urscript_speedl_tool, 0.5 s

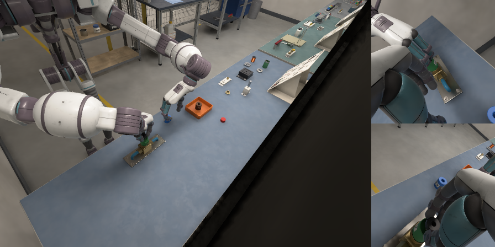R -131 679 506, -2 100 -1, 35 2 94, 18, tips 21 39 153, 34 77 154, 9 77 154. L -2 639 631, 1 100 -1, 73 0 68, 52, tips 21 -22 153, 30 -94 155, 6 -94 155. Camera 804, 7 75 66, 100 -9 0

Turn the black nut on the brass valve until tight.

speedl(in_tool([-0.001, 0.001, -0.002, 0.01, -0.01, 1.35]), a=5) # right
rq_move(250) # right
set_thumb([0.000, 0.000, 0.000]) # right
set_index([0.001, -0.002, 0.000]) # right
set_middle([-0.001, -0.004, 0.000]) # right
speedl(in_tool([0.000, 0.000, 0.000, 0.00, 0.00, 0.00]), a=5) # left
rq_move(143) # left
set_thumb([0.000, 0.000, 0.000]) # left
set_index([0.000, 0.000, 0.000]) # left
set_middle([0.000, 0.000, 0.000]) # left
